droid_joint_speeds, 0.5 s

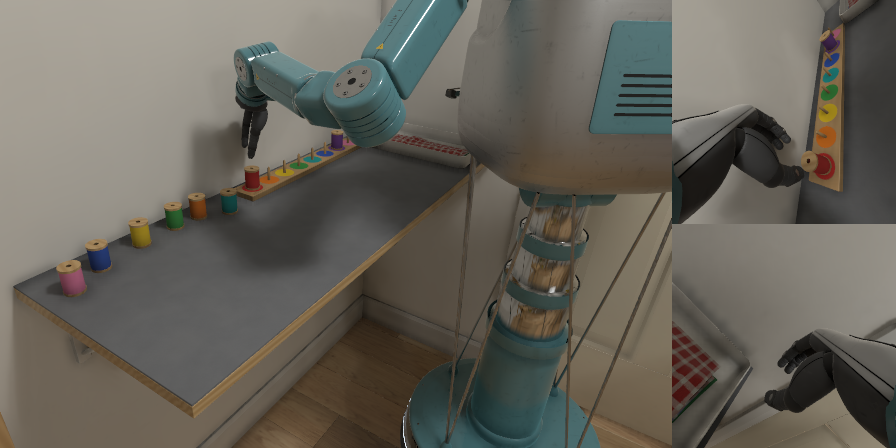R joints 31 -5 -67 88 -36 -115 84, 424 -29 99, 20 -28 -94, 77 -55 33, 40, tips 15 19 124, 21 74 125, 4 74 125. L joints -41 27 55 113 60 -56 -29, 218 589 109, 2 17 -98, -99 -11 -4, 40, tips 15 -19 125, 21 -74 126, 4 -74 125. Torso joints 360. Base. Camera -798 502 461, 88 -9 -47, -8 -100 3

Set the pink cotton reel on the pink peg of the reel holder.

[0.00, 0.00, 0.00, 0.00, 0.00, 0.00, 0.00, 0.59, 0.000, 0.000, 0.000, 0.000, 0.000, 0.000, 0.000, 0.000, 0.000, 0.00, 0.00, 0.00, 0.00, 0.00, 0.00, 0.00, 0.58, 0.000, 0.000, 0.000, 0.000, 0.000, 0.000, 0.000, 0.000, 0.000, 0.000, -0.013, 0.017, 0.323]
